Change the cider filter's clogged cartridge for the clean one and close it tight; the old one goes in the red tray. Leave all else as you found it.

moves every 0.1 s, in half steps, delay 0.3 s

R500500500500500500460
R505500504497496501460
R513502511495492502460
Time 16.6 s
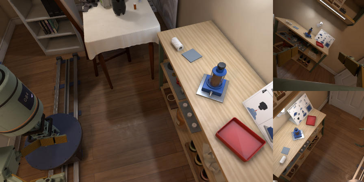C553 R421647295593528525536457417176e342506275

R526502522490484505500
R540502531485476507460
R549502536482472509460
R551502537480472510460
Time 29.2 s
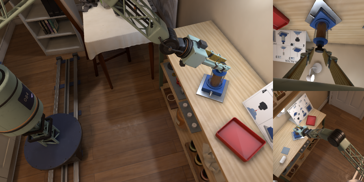C553 R587668404583555504495499600043e437534398

R522502516
R544500509
R556500502
R552500503
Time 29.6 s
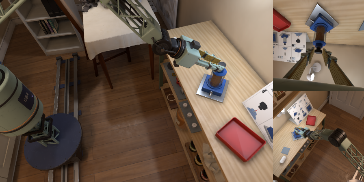C553 R584668406583555504495500600042e436533399

R532500492
R508498482
R477498481
R456500491
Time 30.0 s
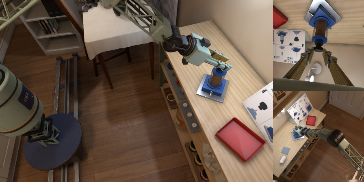C553 R594668406582557504495500600041e439539399

R443500493
R447500494
R465500505
R491500514
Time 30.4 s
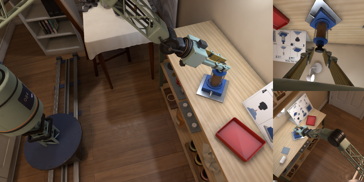C553 R587668404584555504495499600043e437534397

R522502516
R544502509
R556500504
R552500501
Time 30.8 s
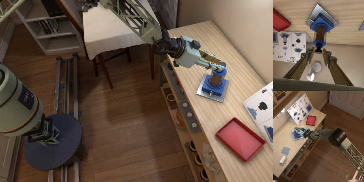C553 R583668405583555504495499600041e435532398

R530500491
R507500481
R475496481
R456500493
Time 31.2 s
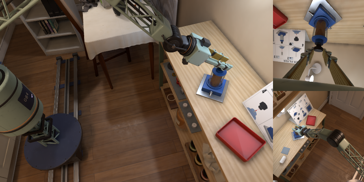C553 R595668406582557504495500600041e439539399

R464502500
R487502506
R500504506
hold
